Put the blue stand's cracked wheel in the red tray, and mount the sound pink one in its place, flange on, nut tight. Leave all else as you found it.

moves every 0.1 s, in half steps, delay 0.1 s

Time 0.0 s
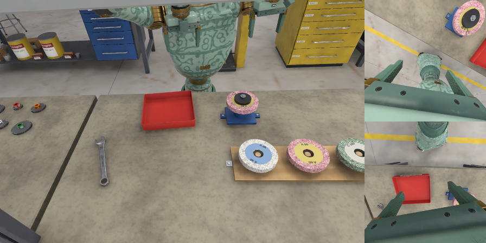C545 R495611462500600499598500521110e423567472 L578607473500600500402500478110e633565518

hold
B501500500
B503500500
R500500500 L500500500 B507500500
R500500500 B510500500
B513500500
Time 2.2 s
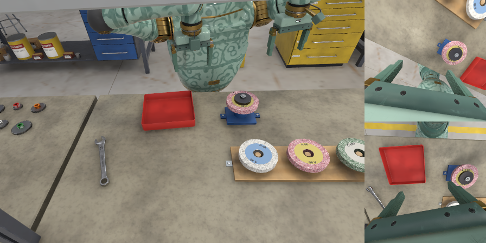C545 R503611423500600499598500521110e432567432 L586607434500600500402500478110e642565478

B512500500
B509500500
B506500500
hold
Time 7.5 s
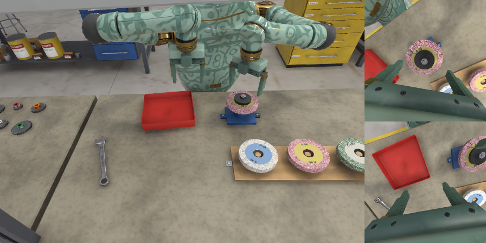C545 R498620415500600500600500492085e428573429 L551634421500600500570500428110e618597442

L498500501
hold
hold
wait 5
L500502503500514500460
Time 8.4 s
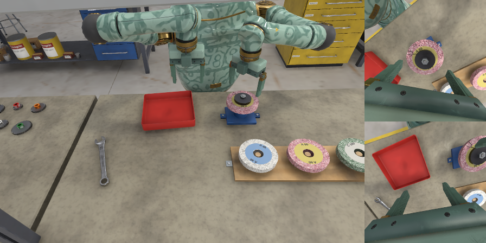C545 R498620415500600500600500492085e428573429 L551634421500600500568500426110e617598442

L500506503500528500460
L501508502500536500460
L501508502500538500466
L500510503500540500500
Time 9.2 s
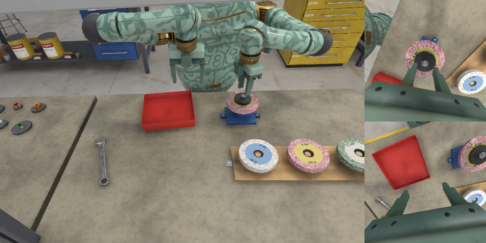C545 R498620415500600500600500492085e427573429 L551638421500600500529500404040e617604441

L500510503500538500500e501506502
L501510502500538500500
L501508502500540500500
L500510503500540500500
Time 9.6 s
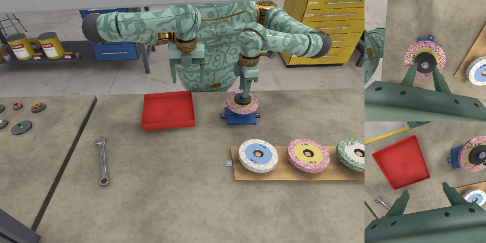C545 R498620415500600500600500492085e427573429 L551640421500600500498500400040e617607442

L498510501500538500500
L498510501500538500500
L501510502500538500500
L502508503500538500500
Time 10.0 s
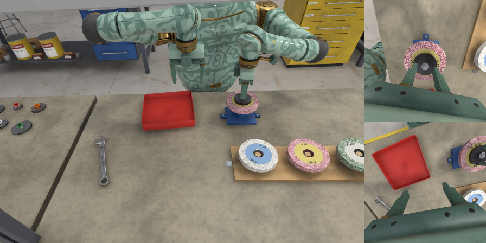C545 R498620415500600500600500492085e427573429 L551642421500600500473500404040e616611442

L501510502500536500500
L500512503500528500500
L500514503500518500500
L500508500500508500500
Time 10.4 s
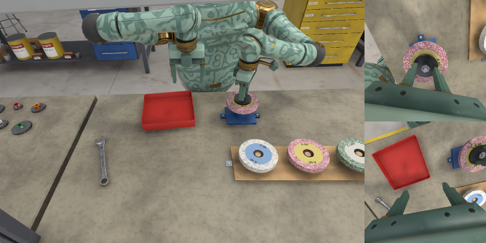C545 R498620415500600500600500492085e427573429 L551645422500600500448500414040e615617442

L500504500
hold
L501500502500500500460
hold
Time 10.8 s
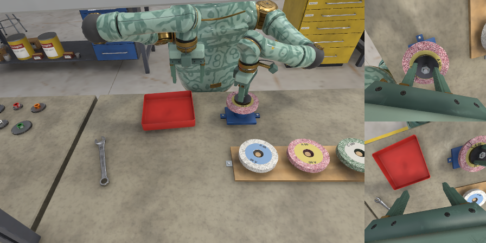C545 R498620415500600500600500492085e427573429 L551646422500600500446500416040e615617442

hold
L500498503
hold
hold
hold
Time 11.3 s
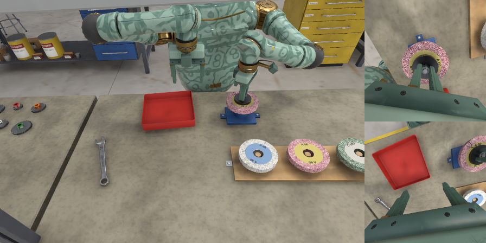C545 R498620415500600500600500492085e427573429 L551646421500600500446500416018e615617442

L501498502500456500500
L501498502500414500500e512472499
L501498502500392500500
L501498502500390500500
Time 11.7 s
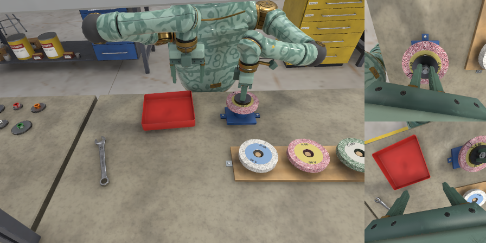C545 R498620415500600500600500492085e428573429 L551646421500600500482500402018e616615442

L501498502499388498500
L501498502499390498500e508458501
L501498502500390500500
L501498502500390500500
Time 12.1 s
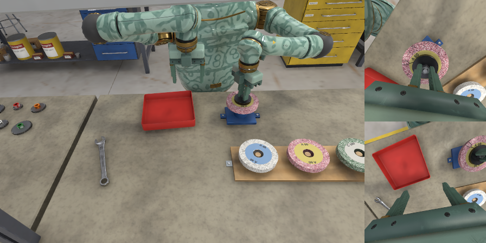C545 R498620415500600500600500492085e428573429 L551646421500600500565500424018e619604442

L501498502500390500500
L501498502500390500500
L501498502500392500500
L501498502500392500500
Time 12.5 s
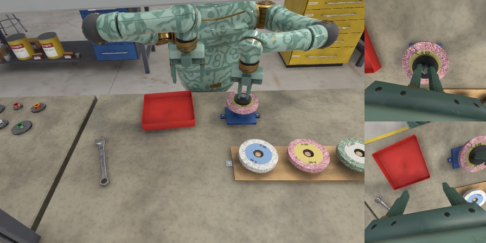C545 R498620415500600500600500492085e428573429 L551646422500600500598500483018e620597443

L501498502500390500500
L501498502500390500500
L501498502500392500500
L501498502500392500500
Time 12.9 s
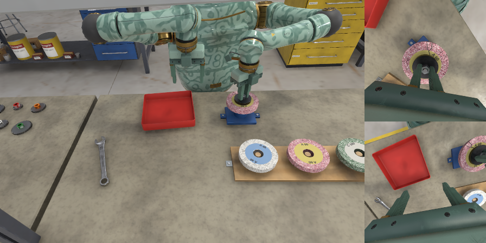C545 R498620415500600500600500492085e428573429 L551646422500600500575500566018e619584445

L500498500500392500500
L500498500500392500500
L502498499498392501500
L502498499498392501500
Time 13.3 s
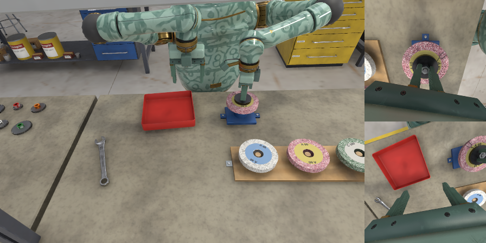C545 R498620415500600500600500492085e428573429 L551646422500600500507500600018e617575447

L502498499500392500500
L502496499500392500500
L502496499497392500500
L502496499497398500500
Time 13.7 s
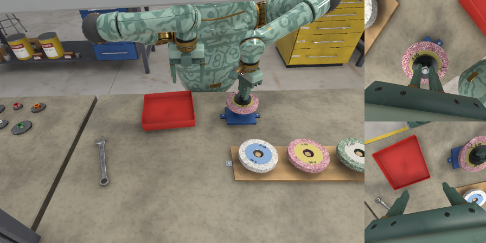C545 R498620415500600500600500492085e428573429 L551646422500600501442499582018e614568449

L502496499500436500500
L503496498500474500500
hold
hold
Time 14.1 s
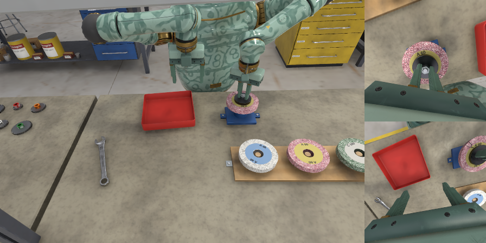C545 R498620415500600500600500492085e427573429 L551646422500600501415499553018e611563451

L503496498497502500510
hold
L500498500500502500500
hold
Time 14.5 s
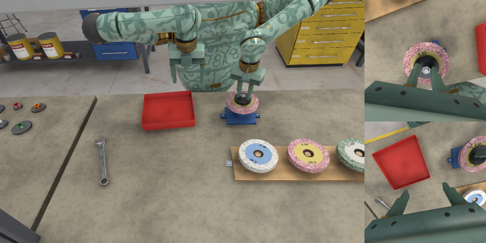C545 R498620415500600500600500492085e428573429 L552645422500600500415500553028e611562451

L498500501500508500500
L500500500500546500500
L501500502500590500500
L500500503502612499500
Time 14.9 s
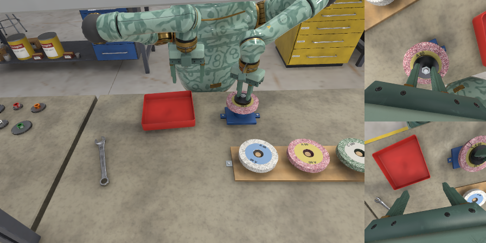C545 R498620415500600500600500492085e428573429 L551645422500600500429500570028e612564451

L500500503500616497500
L498500501500616500500e516540488
L498500501500616500500
L501500502500614500500
